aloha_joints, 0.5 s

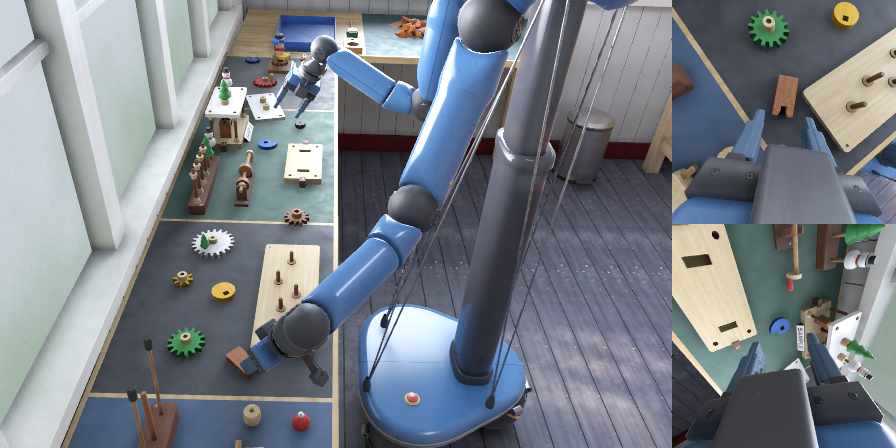R joints 17 -3 120 0 -87 -109, 488 -342 993, 48 -14 -87, 88 7 47, 60. L joints 52 26 59 35 -90 -98, 483 528 887, 41 -40 -82, -70 -72 0, 52. Torso joints 776. Base. Camera 367 1290 1774, -2 -80 -59, -100 0 3
[0.912, 0.462, 1.028, 0.610, -1.568, -1.708, 0.55, 0.304, -0.057, 2.098, 0.006, -1.521, -1.908, 0.64, 0.776, 0.000, 0.000, 0.000]

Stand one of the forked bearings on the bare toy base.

[0.852, 0.491, 0.865, 0.611, -1.429, -1.743, 0.55, 0.305, -0.057, 2.099, 0.006, -1.521, -1.909, 0.64, 0.776, 0.000, 0.000, 0.000]
